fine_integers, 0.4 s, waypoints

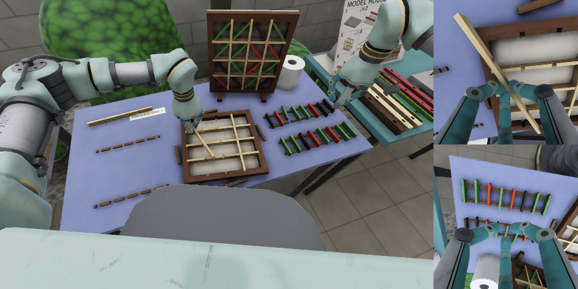R 553 -348 178, 0 0 -100, 0 100 0, 20, tips 0 -18 147, 16 9 146, -16 9 146. L 501 124 71, 0 -2 -100, 59 -81 2, 1, tips 0 12 146, 5 -5 145, -5 -4 145. Base. Camera 97 4 599, 54 4 -84, 7 -100 0
55262,-34800,17771,5,-31392,-10,2011,0,-1837,14678,1564,871,14622,-1563,871,14622,50095,12365,7077,29691,9651,-33,121,0,1247,14552,499,-450,14504,-498,-438,14534,0,0,0

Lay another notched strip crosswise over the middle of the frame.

55260,-34849,17741,5,-31389,-22,2027,0,-1771,14604,1587,897,14635,-1587,896,14635,48993,3004,5585,30901,3726,-93,2829,0,-1228,12910,-2280,1400,11895,2383,1339,11813,27,-6,0
